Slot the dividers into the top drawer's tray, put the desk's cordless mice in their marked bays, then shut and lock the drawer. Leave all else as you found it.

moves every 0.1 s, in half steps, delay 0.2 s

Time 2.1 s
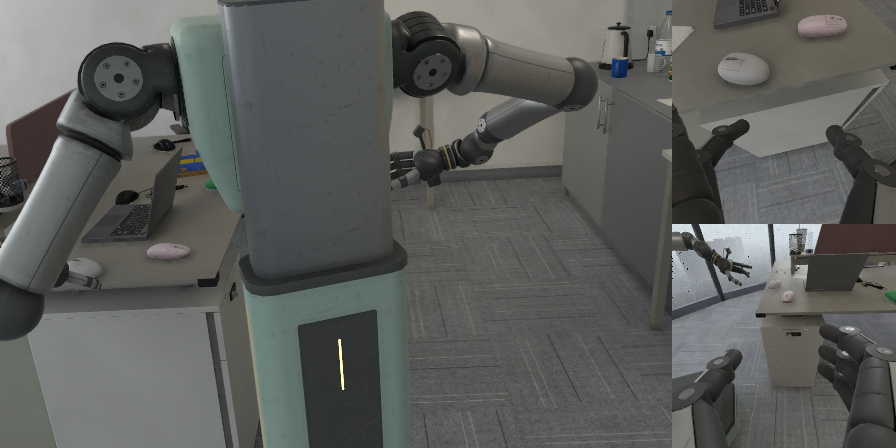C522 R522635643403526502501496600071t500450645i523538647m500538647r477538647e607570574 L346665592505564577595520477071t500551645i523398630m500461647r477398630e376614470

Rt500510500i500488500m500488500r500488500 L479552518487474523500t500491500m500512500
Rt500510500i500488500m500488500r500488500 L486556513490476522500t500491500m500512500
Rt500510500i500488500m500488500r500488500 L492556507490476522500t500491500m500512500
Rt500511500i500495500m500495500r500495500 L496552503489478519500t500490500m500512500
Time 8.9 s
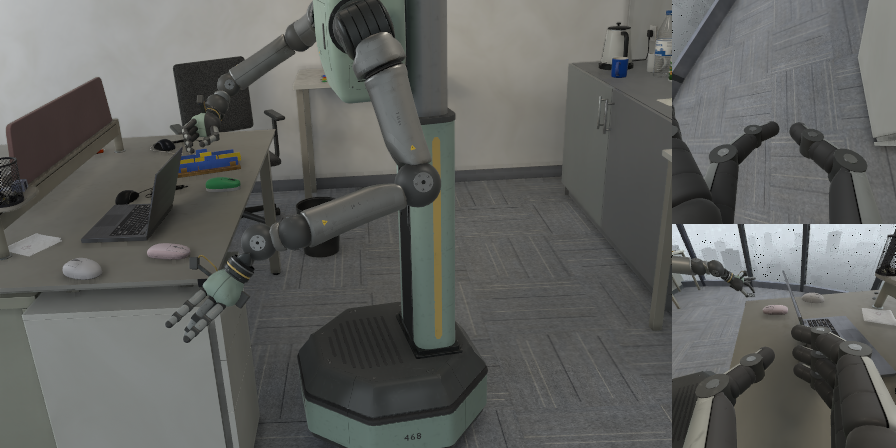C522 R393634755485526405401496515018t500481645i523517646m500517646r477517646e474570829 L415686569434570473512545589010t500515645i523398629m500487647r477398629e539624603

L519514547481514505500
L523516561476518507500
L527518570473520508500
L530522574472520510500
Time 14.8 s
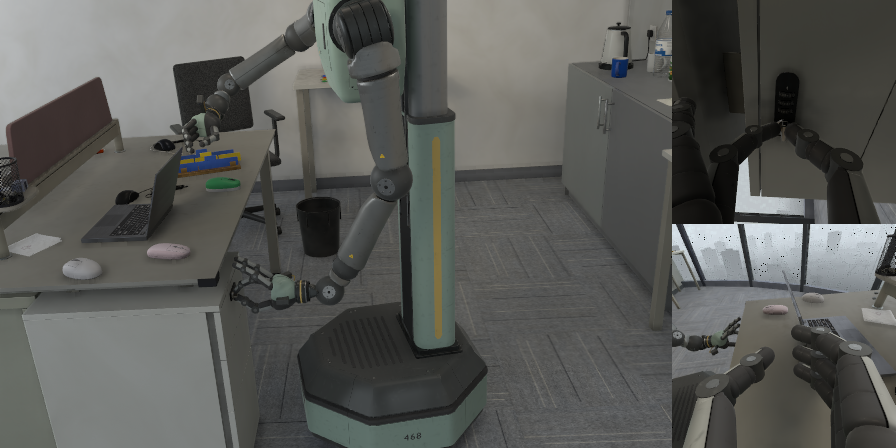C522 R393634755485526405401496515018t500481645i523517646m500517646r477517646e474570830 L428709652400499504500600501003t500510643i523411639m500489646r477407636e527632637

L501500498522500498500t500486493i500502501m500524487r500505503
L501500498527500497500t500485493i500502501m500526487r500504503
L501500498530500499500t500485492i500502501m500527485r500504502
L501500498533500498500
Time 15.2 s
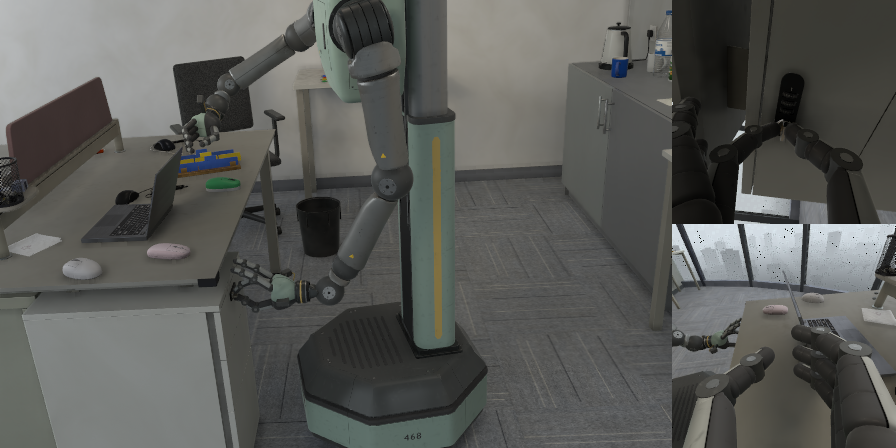C522 R393634755485526405401496515018t500481645i523517646m500517646r477517646e474570830 L428709652400500504501599515003t500509643i523414641m500489646r477413641e528632637

L501500498531500497500t500483491i500503502m500529483r500503501
L501500498531500497500m500531482r500502501
L501500498533500498500t500482490i500503502m500532481r500502501
L500500500533500498500
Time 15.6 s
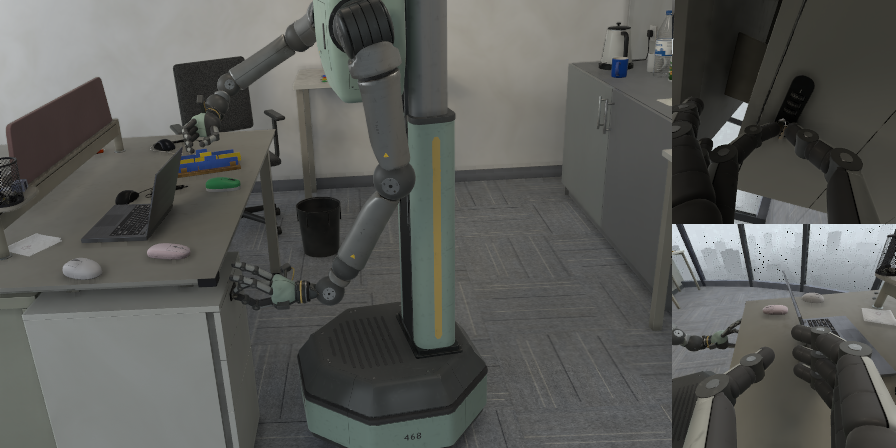C522 R393634755485526405401496515018t500481645i523517646m500517646r477517646e474570829 L428709651400500504501592538003t500510644i523416642m500488646r477417642e529632637

L500500500531500497500t500480489i500502501m500533480r500503501
L500500500531500497500t500479488i500502501m500534478r500503502
L500500500533502498500
L500498500534502496500
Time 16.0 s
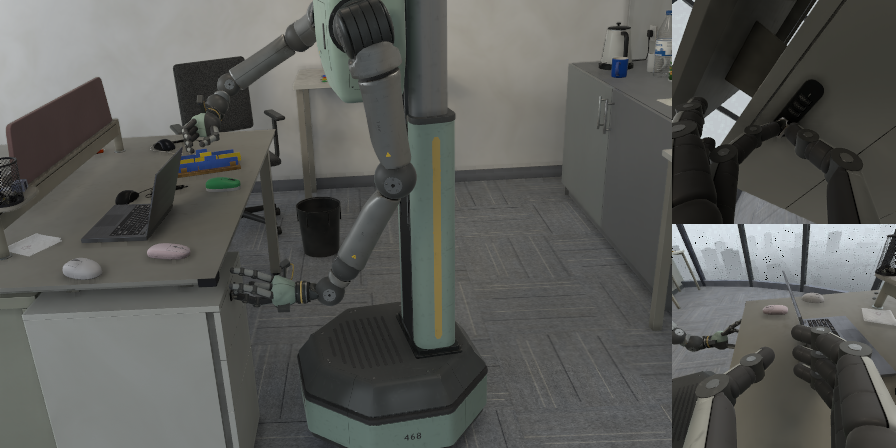C522 R393634755485526405401496515018t500481645i523517646m500517646r477517646e474570829 L428709651400499504502581559004t500510644i523419644m500488646r477420644e530632638

L500498500534502496500
L500498500533500498500i500502501m500535478r500502500
L500498500533500498500
L500498500533502498500
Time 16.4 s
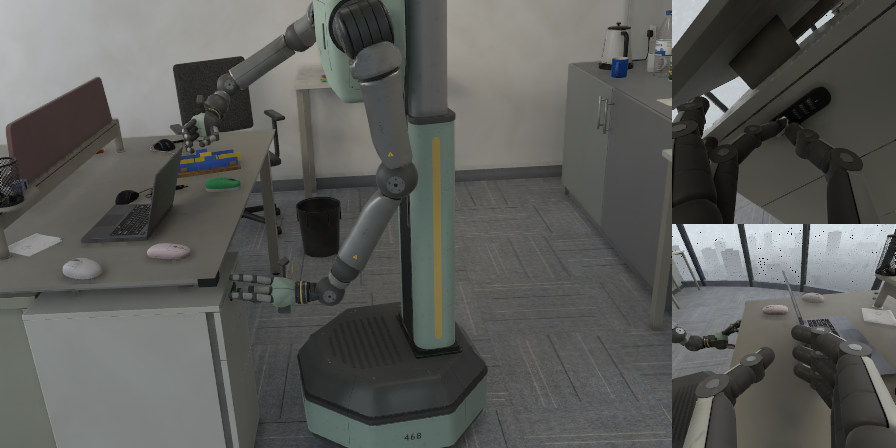C522 R393634755485526405401496515018t500481645i523517646m500517646r477517646e474570829 L428709651400500504503564577004t500510644i523420644m500488646r477421645e530632639

L500500500533502498500
L500500500531502497500
L500500500531502497500
L500500500533502498500
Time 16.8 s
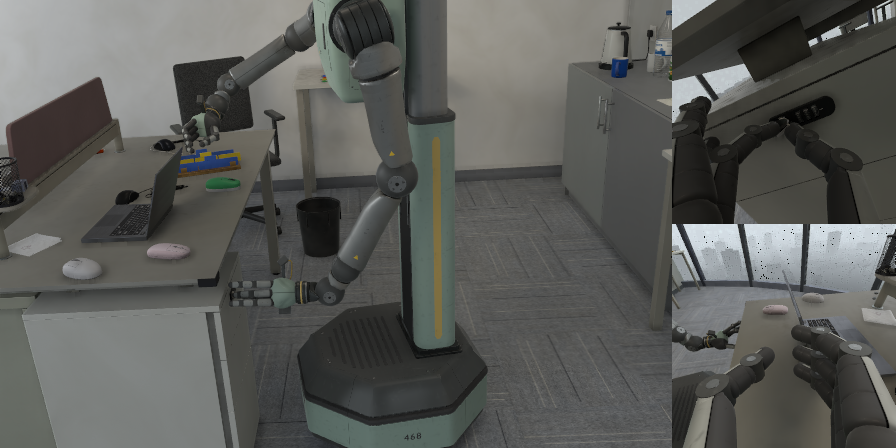C522 R393634755485526405401496515018t500481645i523517646m500517646r477517646e474570830 L428709651400500504503544590004t500510644i523421645m500488646r477423645e531632639

L500500500533502498500
L500500500531502497500
L500500500531502497500
L500500500533502498500
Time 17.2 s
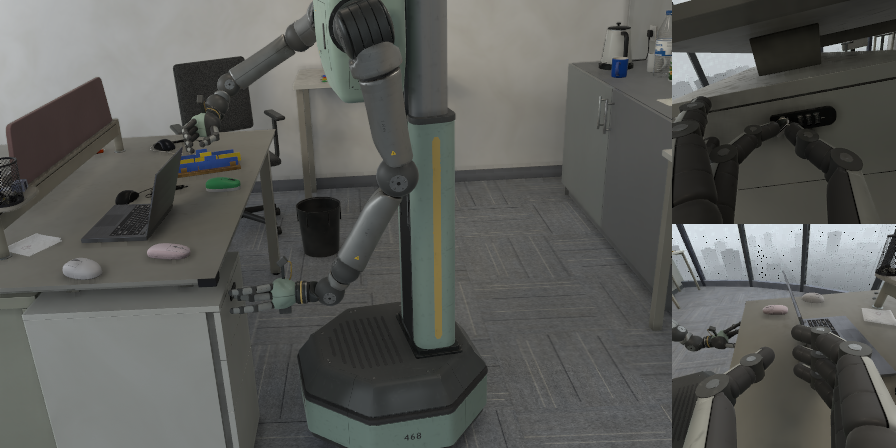C522 R393634755485526405401496515018t500481645i523517646m500517646r477517646e474570829 L428709651400500504504521598004t500510644i523421645m500488646r477423645e531632640

L500500500533502498500
L500502500533502498500
L500502500531502497500
L500502500531502497500
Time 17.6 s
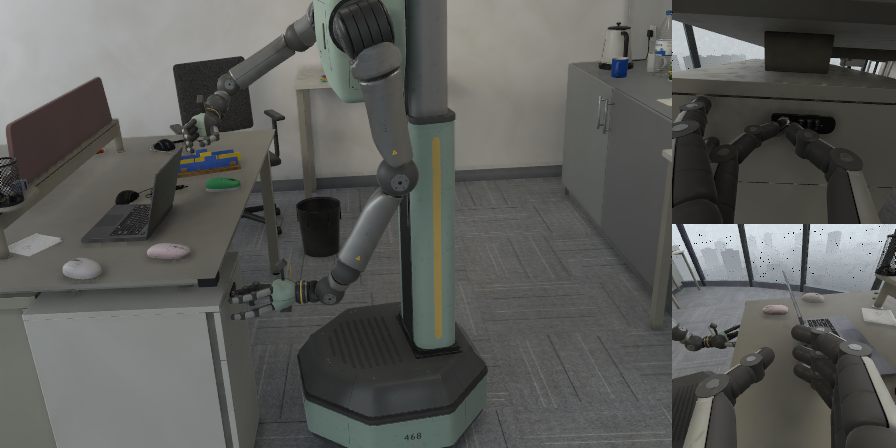C522 R393634755485526405401496515018t500481645i523517646m500517646r477517646e474570829 L428709651400500504504496600004t500510644i523421645m500488646r477423645e531631641

L500502500533502498500
L500502500532502500500
L500502500530502499500
L500502500531502497500
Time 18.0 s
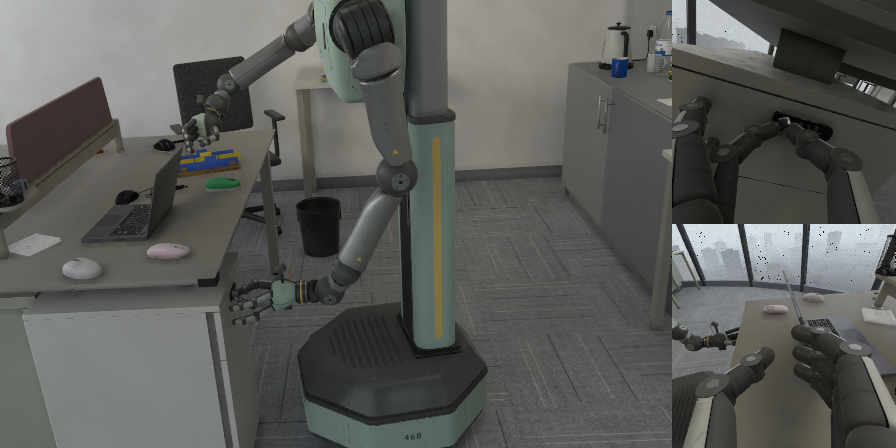C522 R393634755485526405401496515018t500481645i523517646m500517646r477517646e474570829 L428709651400499504504473596003t500510644i523421645m500488646r477423645e530632642

L500502500533502498500
L500502500529502498500
L500502500523502499500
L500502500516502500500
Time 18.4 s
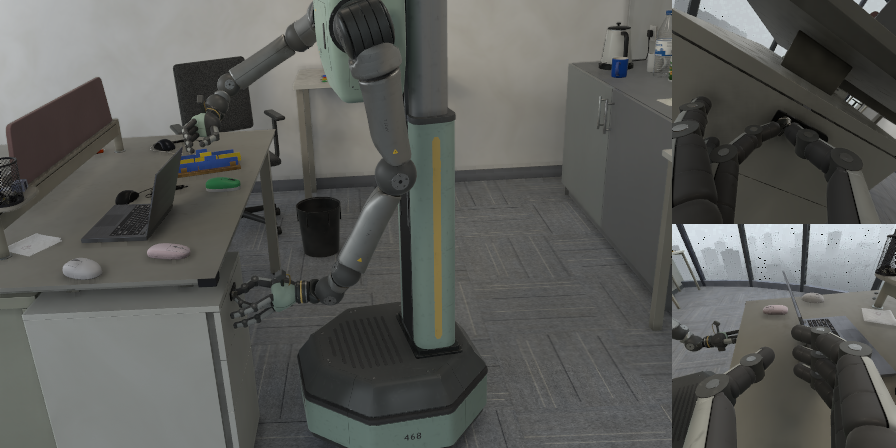C522 R393634755485526405401496515018t500481645i523517646m500517646r477517646e474570829 L428709651400500503503452587003t500510644i523421645m500489646r477423645e530631643

L500502500512502500500
hold
hold
L501500498500500500500
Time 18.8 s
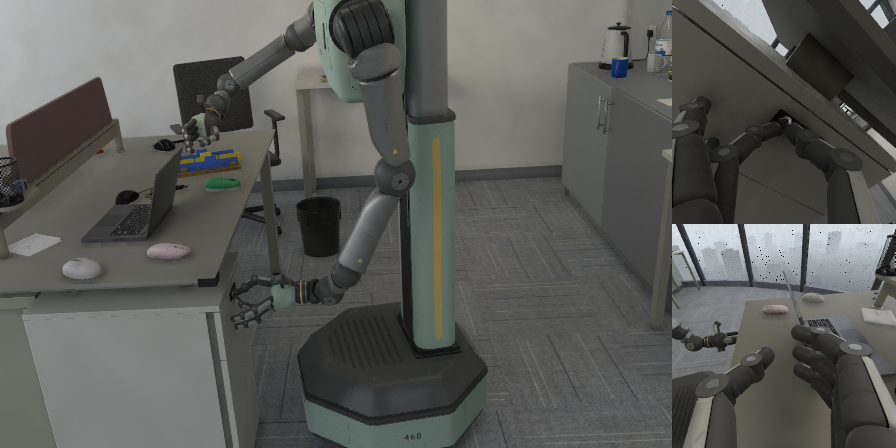C522 R393634755485526405401496515018t500481645i523517646m500517646r477517646e474570829 L428709651400500504503444583003t500510644i523421645m500489646r477423645e530632643

hold
hold
hold
L501498498500500500500
hold
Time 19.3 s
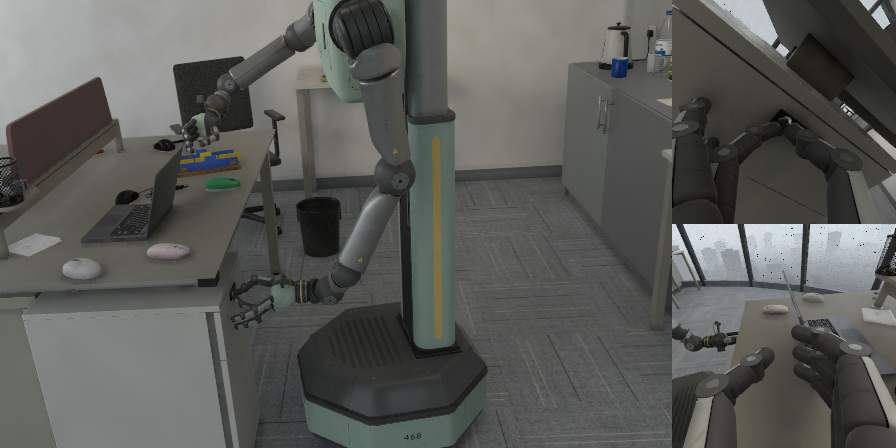C522 R393634755485526405401496515018t500481645i523517646m500517646r477517646e474570830 L428709651400500503502444583003t500510644i523421645m500489646r477423645e530631643

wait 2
Lt500480489m500533480
Lt500490495m500517492
Lt500501500m500500501
L501500498m500499500
hold
Lt500500499m500499500
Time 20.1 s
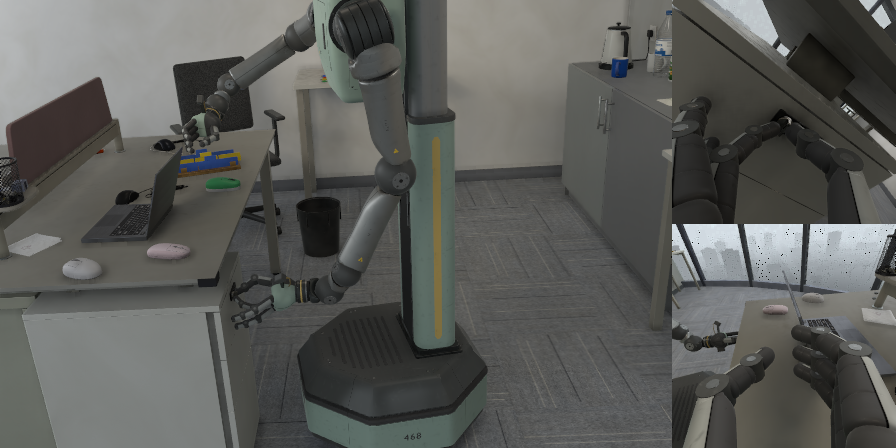C522 R393634755485526405401496515018t500481645i523517646m500517646r477517646e474570830 L428709651400500503502445583005t500512644i523421645m500488647r477423645e530631643

Lt500502500i500497499m500498500r500497499
Lt500503500m500497500
Li500498499
Lt500502500m500499500
Lt500501500i500496497r500495498
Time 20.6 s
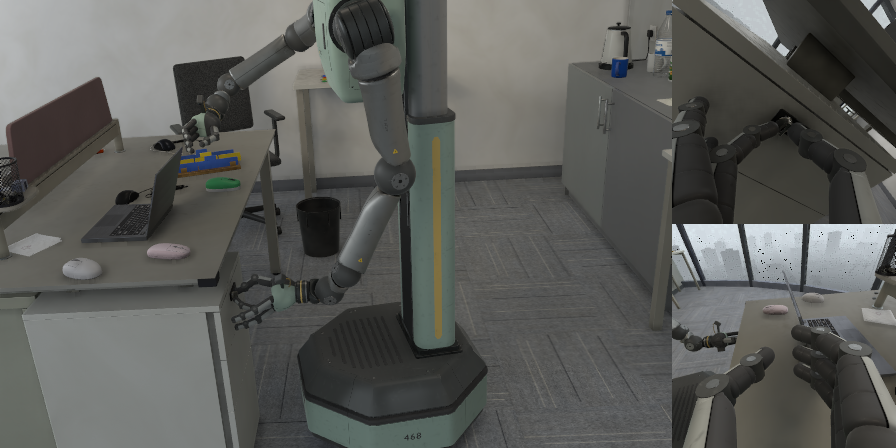C522 R393634755485526405401496515018t500481645i523517646m500517646r477517646e474570830 L428709651400500503502445583010t500514644i523418644m500486646r477420644e530631643

L503500499497500501500t500501500i500489493r500487493
L507500499495502502500t500502501i500487492r500486492
L512500500488504500500i500487491r500487491
L519500499479502500500i500489492r500489492
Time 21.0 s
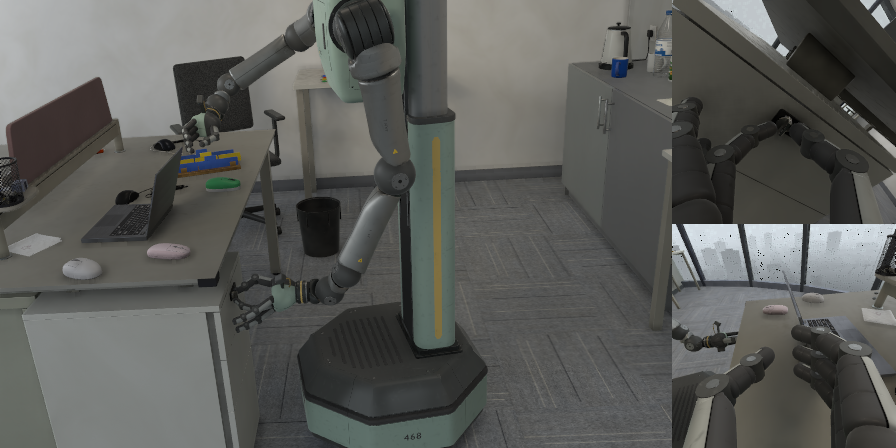C522 R393634755485526405401496515018t500481645i523517646m500517646r477517646e474570830 L428709651400500503503446584012t500515644i523410639m500485646r477410639e530632643

L526500498471500502500i500492493r500492493
L531500497467500502500m500499500
L531498494465500501500
L529498493466504499500t500501500i500496496r500498499
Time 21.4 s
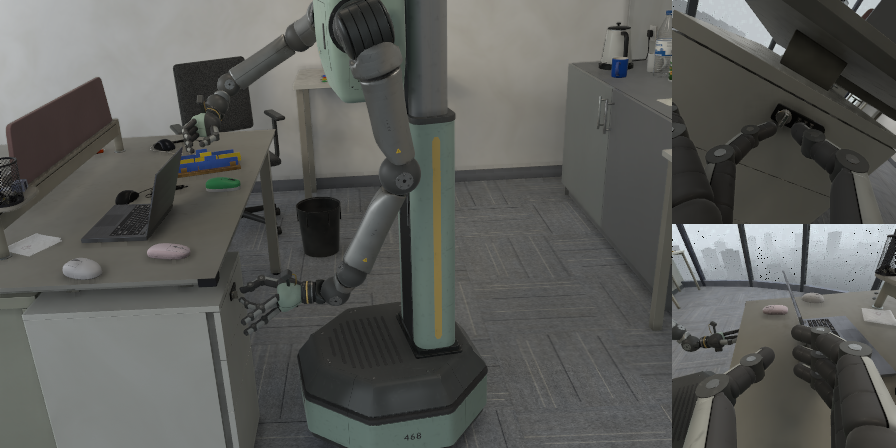C522 R393634755485526405401496515018t500481645i523517646m500517646r477517646e474570830 L434709651400500505504468594014t500517645i523401632m500485646r477399630e534631641

L523500483472508496500t500504500i500496496m500496500
L519502470477514492500t500508500m500493500
L509502459483520486500t500510500m500490500
L504502452487526482500t500512500m500489500
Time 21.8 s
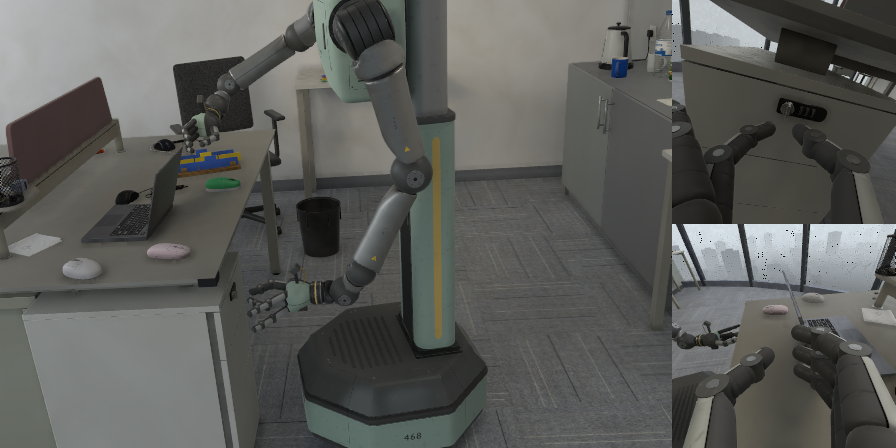C522 R393634755485526405401496515018t500481645i523517646m500517646r477517646e474570829 L439710646401507512511487599023t500521645i523402633m500480646r477397629e541629637

L501502448491528479500
L499504444489530478500i500496496
L494504444487530479500
L492502445488528480500
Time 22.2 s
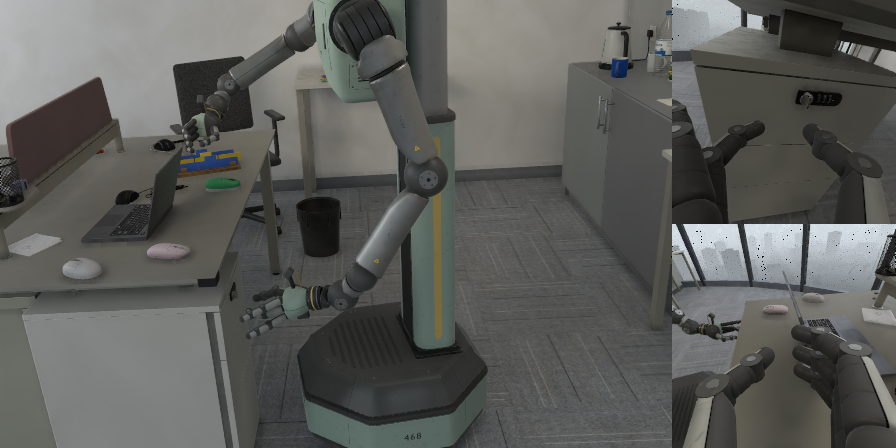C522 R393634755485526405401496515018t500481645i523517646m500517646r477517646e474570829 L439711637407522529528491596041t500530645i523402633m500471646r477397629e546627620

L491502447487528482500i500494494
L486504447486528481500
L483504449483528481500i500496496
L482502451482530483500i500496496
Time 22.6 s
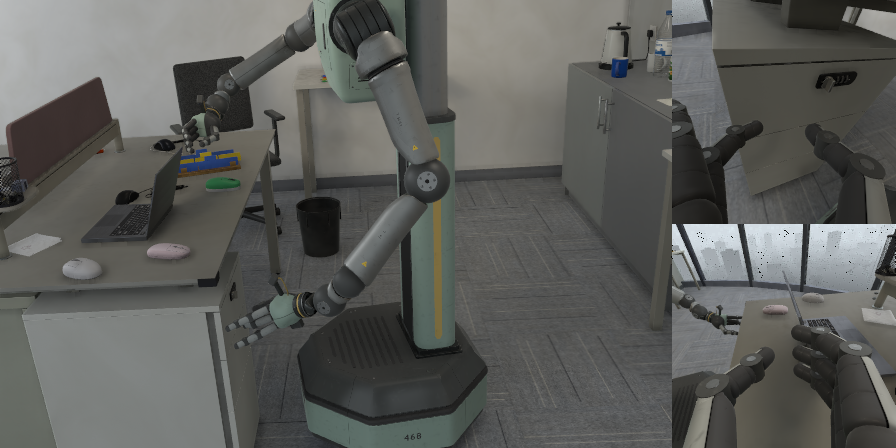C522 R393634755485526405401496515018t500481645i523517646m500517646r477517646e474570829 L437712625419539545547495588043t500531645i523401633m500471646r477397629e542623603

L482502454484528484500
L485502457486524488500i500496496
L488502468489518491500
L492500477492510493500
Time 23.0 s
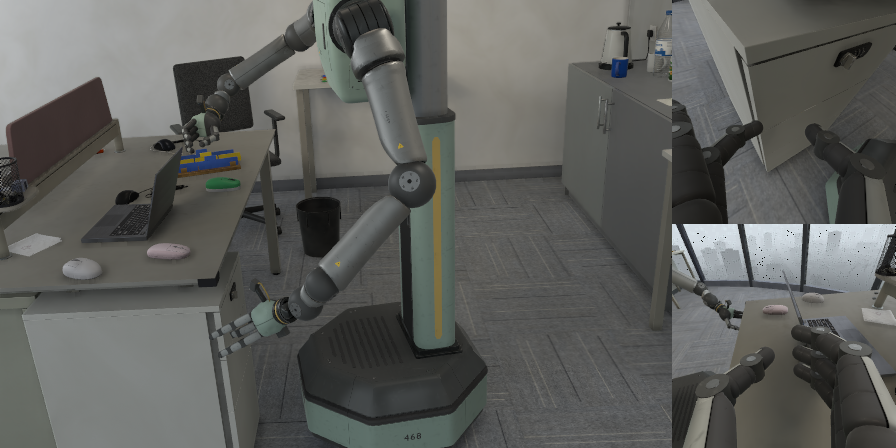C522 R393634755485526405401496515018t500481645i523517646m500517646r477517646e474570830 L433713616435553554563499577043t500531645i523402633m500471646r477397629e531619589

L497498489496506495500
Li500496496
hold
hold
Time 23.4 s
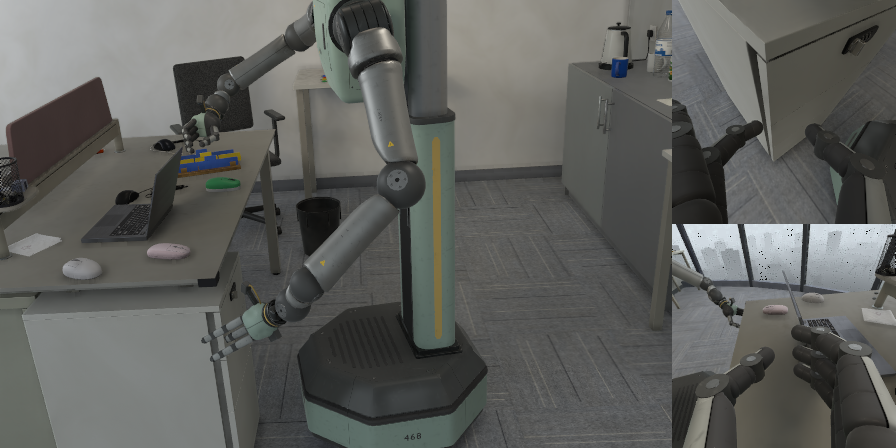C522 R393634755485526405401496515018t500481645i523517646m500517646r477517646e474570830 L432714613440558555568500574043t500531645i523402633m500470646r477397629e528618585

L500500500
Li500496496
L497500501
L494498503
L486498508
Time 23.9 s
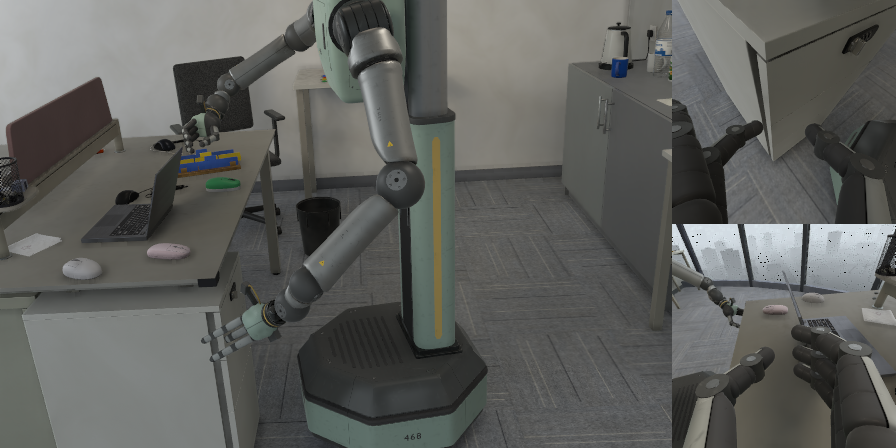C522 R393634755485526405401496515018t500481645i523517646m500517646r477517646e474570830 L431714613440557555568500574043t500531645i523402633m500470646r477397629e527618586

L475498511i500496496
L466498516
L463498518
L468498521
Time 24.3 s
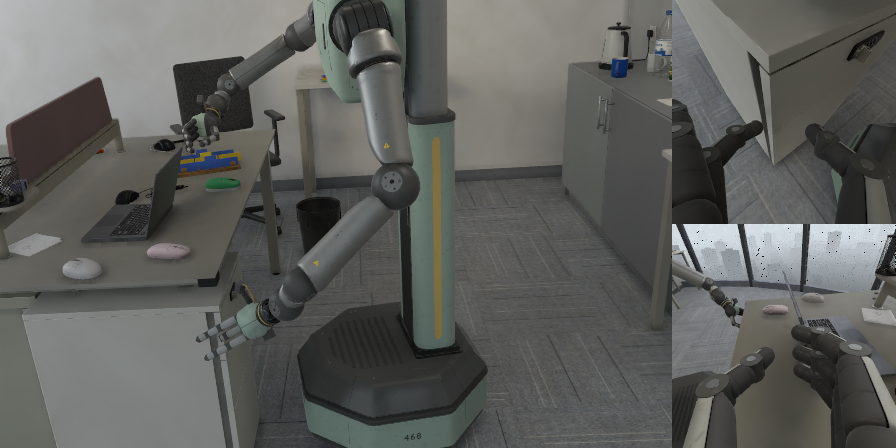C522 R393634755485526405401496515018t500481645i523517646m500517646r477517646e474570830 L427714615440557556568500574043t500531645i523403634m500470646r477397629e523620587

L480500523
L493500526i500496496
L499498527
L502498526
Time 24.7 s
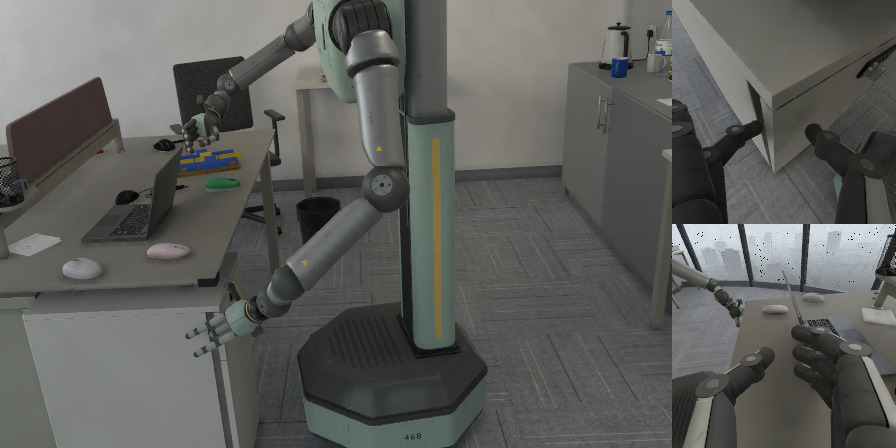C522 R393634755485526405401496515018t500481645i523517646m500517646r477517646e474570830 L421714620440557555568500574043t500531645i523403634m500470646r477397629e520621590

L503498524
L510498519i500496497
L516498516e514498499
L524500511m500508500e516496495
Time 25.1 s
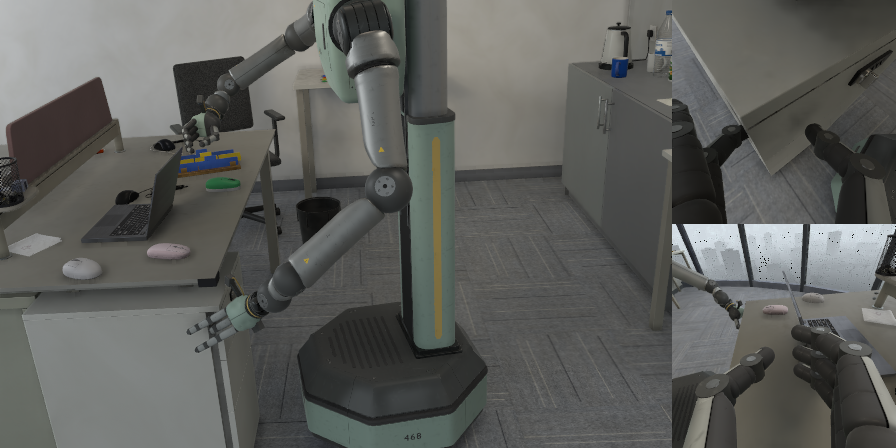C522 R393634754485526405401496515018t500481645i523517646m500517646r477517646e474570829 L422714624439558555567500574050t500531645i523403634m500464647r477397629e523622591

L528500507i500496496m500512499e520496497
L537500503m500517498e527494497
L549500502i500496497m500520498e534492496
L563500503i500498498m500521497e546488496
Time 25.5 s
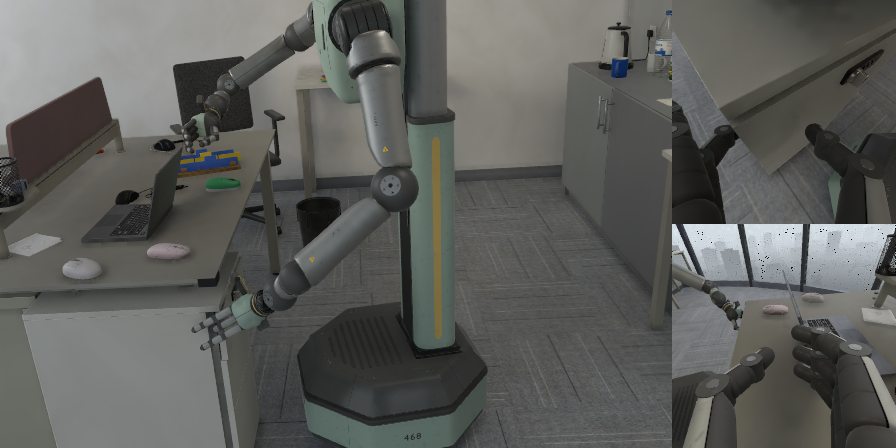C522 R393634755485526405401496515018t500481645i523517646m500517646r477517646e474570830 L426714625440558555567500574055t500531645i523401632m500459648r477397629e526621590

L575500501i500496497m500517497e556484494
L588502498i500498498m500514497e565480495
L599502498i500499499m500514498e569474495
L606500499m500512498e569470495
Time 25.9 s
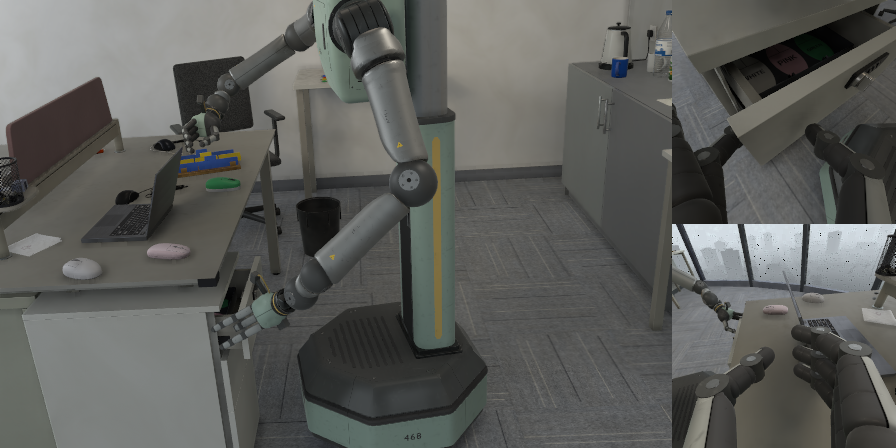C522 R393634755485526405401496515018t500481645i523517646m500517646r477517646e474570830 L443714624439558555567500574042t500531645i523398630m500471646r477397629e538618589

L606500499i500498498e566468496
L604502498502500501500e561468497
L605502497m500509499
L604502498m500508499
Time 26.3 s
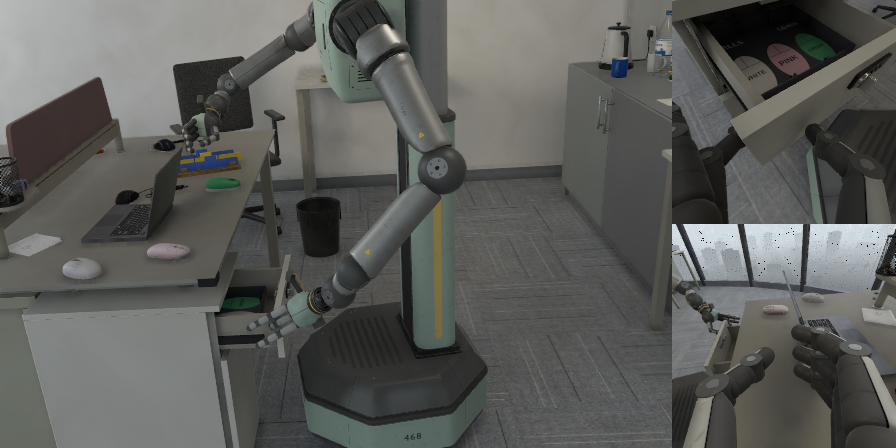C522 R393634755485526405401496515018t500481645i523517646m500517646r477517646e474570830 L462714623439557555567500574040t500531645i523399631m500473646r477397629e552611588

L601502499m500506499
L595502498
L583502498m500505499
L567500498m500504499
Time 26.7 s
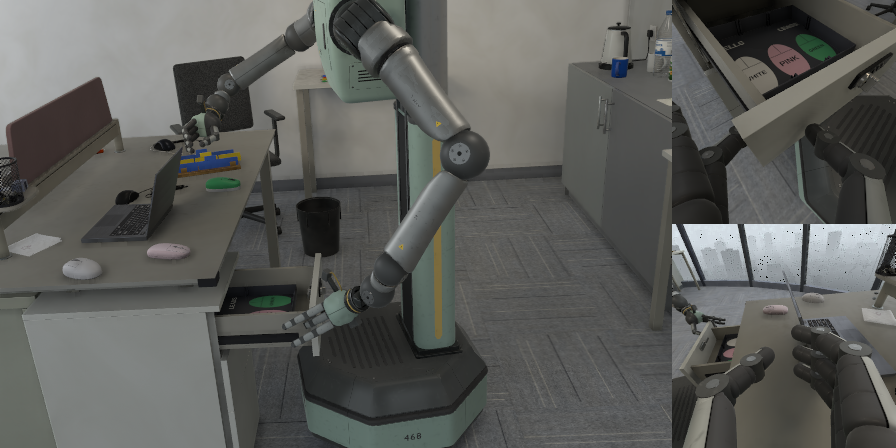C522 R393634755485526405401496515018t500481645i523517646m500517646r477517646e474570829 L485714622439557555567500574039t500531645i523399631m500474646r477397629e563604588

L553500500m500503500
L541502500m500502500
L532502500m500502500
L525500500m500501500
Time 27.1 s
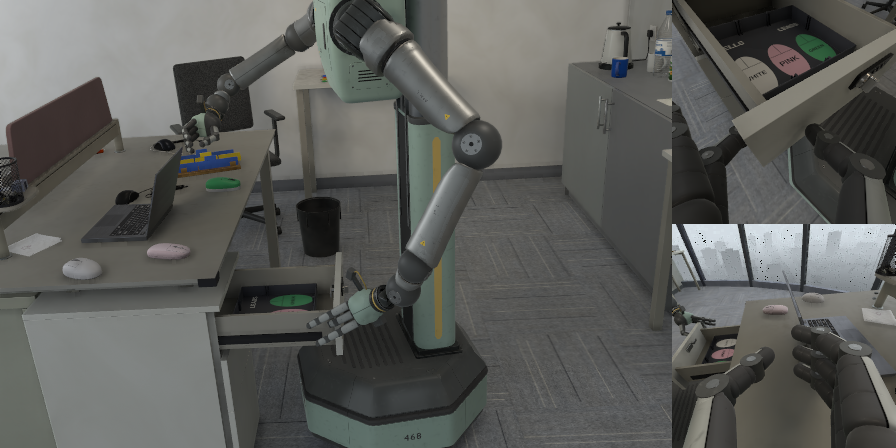C522 R393634755485526405401496515018t500481645i523517646m500517646r477517646e474570829 L494714621439557555567500574040t500531645i523399631m500474646r477397629e567600589

L519500499
Lm500501500
hold
Lm500501500
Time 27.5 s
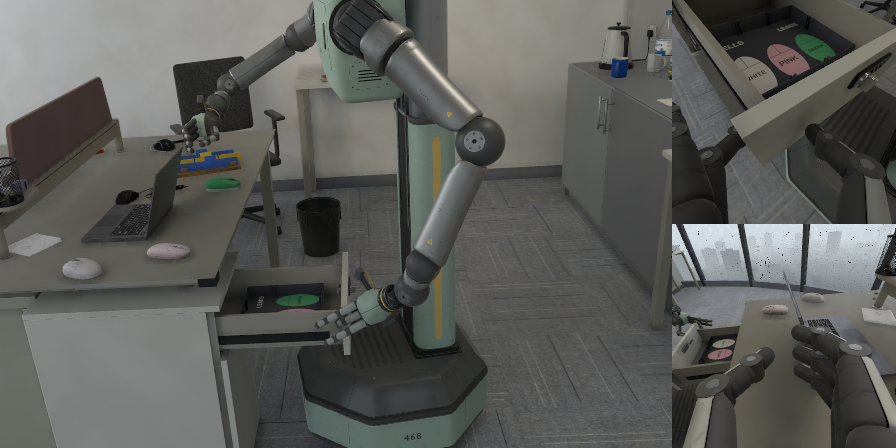C522 R393634755485526405401496515018t500481645i523517646m500517646r477517646e474570829 L497714621439557555567500574041t500531645i523399631m500472646r477397629e568599589

Lm500501500
Lm500500499
L502500497
L503500490
L502500480m500500501
L500500468
L502496455
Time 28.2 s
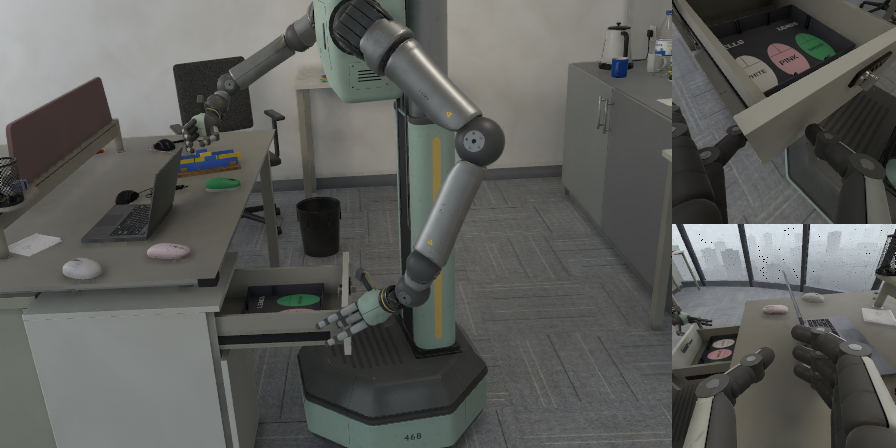C522 R393634755485526405401496515018t500481645i523517646m500517646r477517646e474570829 L498714620440557555568500574042t500531645i523399631m500471646r477397629e568599588

L508494445m500499500
L510486437
L507478430i500498498m500501500
L497468423t500496500m500505500
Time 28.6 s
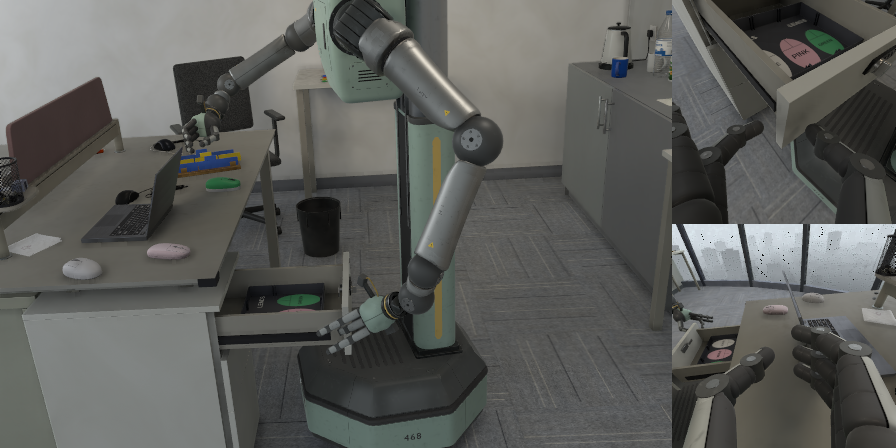C522 R393634755485526405401496515018t500481645i523517646m500517646r477517646e474570829 L499712606439557555567500574043t500531645i523399631m500470647r477397629e566597583

L491462417t500493500m500509500
L487456413t500489500m500511500
L486454410t500488500m500511500
L486454410t500489500m500506500
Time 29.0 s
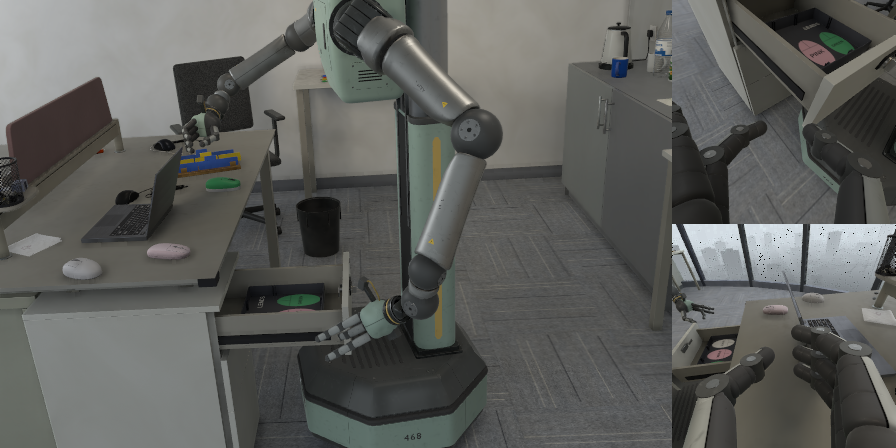C522 R393634754485526405401496515018t500481645i523517646m500517646r477517646e474570829 L497704590439557555567500574030t500526645i523400631m500478647r477397629e563591575

L487454408t500495500m500506500
L489454409t500499499m500502499
L487454413t500495498i500499499m500510497r500501501
L487460424t500498500i500498498m500501500r500500499
